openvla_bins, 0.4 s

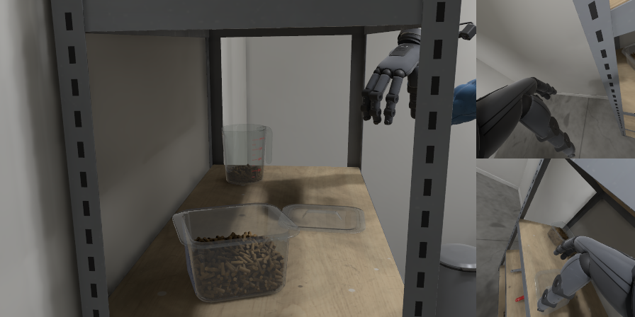R 309 -85 940, 0 98 22, -77 14 -62, 92, tips 17 -8 123, 28 100 125, 6 101 125, -17 101 121. L 346 -76 443, 2 97 23, 80 -15 58, 96, tips 17 13 122, 29 -106 123, 6 -107 125, -18 -107 121. Camera 1315, -2 -97 -23

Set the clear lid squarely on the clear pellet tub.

114 184 154 121 87 123 152 128 138 128 127 118 128 128 118 128 129 117 128 128 128 128 128 128 128 255 128 128 128 128 128 128 128 128 128 128 128 128
